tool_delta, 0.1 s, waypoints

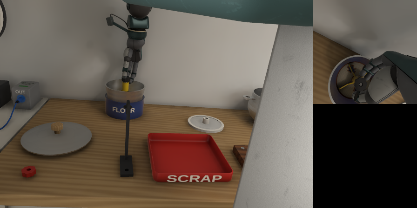R -81 253 865, -16 83 -54, 17 56 81, 37, tips 15 21 125, 24 73 126, 7 73 125. Camera 384, 3 37 93, 100 -9 0

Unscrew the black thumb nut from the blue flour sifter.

R495499501501565588495t500504499i500497499m499498500
